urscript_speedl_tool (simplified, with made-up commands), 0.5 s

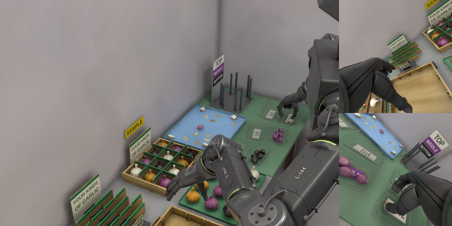R 483 994 1607, 0 100 0, -86 0 51, 33, tips 13 17 104, 20 62 105, 5 62 105, -8 34 55, -18 33 50. L 31 834 934, 0 100 0, 98 0 -22, 81, tips 13 10 103, 18 -89 104, 3 -90 105, -11 -90 102, -24 -88 86. Base. Camera 1033, -1 52 86, 100 3 0

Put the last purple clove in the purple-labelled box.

right: speedl(in_tool([0.142, 0.188, -0.008, -0.02, 0.01, 0.15]), a=5)
right: rq_move(141)
right: set_thumb([0.000, 0.000, 0.000])
right: set_index([0.000, 0.000, 0.000])
right: set_middle([0.000, 0.000, 0.000])
right: set_ring([0.000, -0.002, 0.002])
right: set_little([0.000, 0.000, 0.000])
left: speedl(in_tool([0.000, 0.000, 0.000, 0.00, 0.00, 0.00]), a=5)
left: rq_move(0)
left: set_thumb([0.000, 0.000, 0.000])
left: set_index([0.000, 0.000, 0.000])
left: set_middle([0.000, 0.000, 0.000])
left: set_ring([0.000, 0.000, 0.000])
left: set_little([0.000, 0.000, 0.000])
set_base([0.000, 0.000, 0.000])
